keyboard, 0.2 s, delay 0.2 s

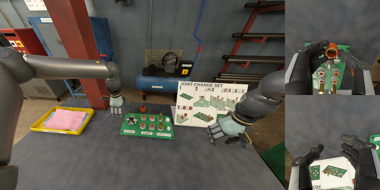R 357 428 220, 0 100 0, -97 0 23, 42, tips 0 -30 145, 23 29 147, 0 29 146, -23 29 147. L -153 479 435, 0 100 0, 10 0 99, 27, tips 0 21 145, 23 -17 145, 0 -23 147, -23 -18 146. Base. Head 6 37. Camera 560, 0 61 79, 100 0 0

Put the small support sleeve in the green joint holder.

L> d30 r3 s8 x15 thumb 0 -1 0 index 0 1 0
